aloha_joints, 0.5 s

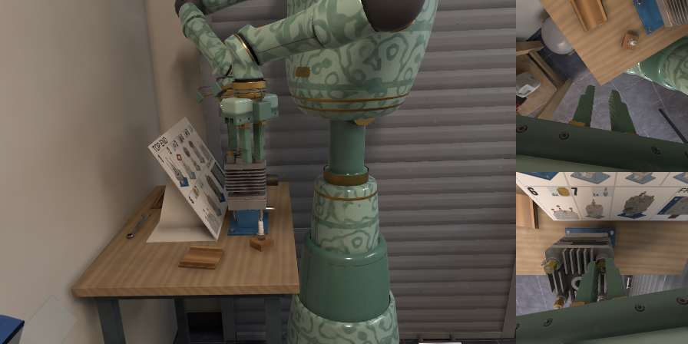R joints 77 32 -128 116 -144 68 -84, 276 -156 231, 0 -1 -100, -28 -96 1, 12. L joints 58 34 -91 106 88 -96 -152, 352 127 271, 0 0 -100, -97 -24 0, 22. Torso joints 607. Base. Camera 692 831 485, -42 -85 -31, -89 46 -4
[1.020, 0.596, -1.582, 1.858, 1.538, -1.674, -2.648, 0.20, 1.344, 0.565, -2.234, 2.033, -2.512, 1.188, -1.464, 0.11, 0.607, 0.000, 0.000, 0.000]

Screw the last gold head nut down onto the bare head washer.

[1.019, 0.597, -1.582, 1.858, 1.538, -1.674, -2.649, 0.20, 1.105, 0.674, -1.941, 2.031, -2.653, 1.423, -0.534, 0.08, 0.608, 0.000, 0.000, 0.000]
